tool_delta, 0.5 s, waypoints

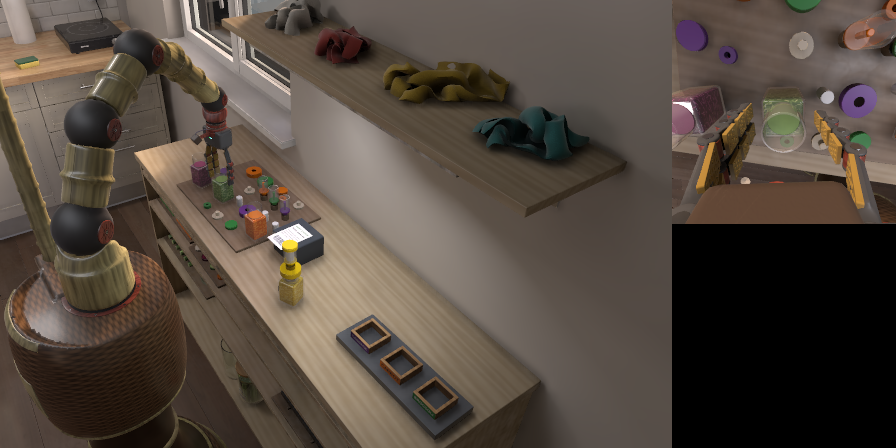R -362 1006 1605, 0 100 0, 74 0 -67, 76. Base. Camera 1112, 1 60 80, 100 -2 0

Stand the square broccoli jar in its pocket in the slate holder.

R499500518501500500465 B500500500
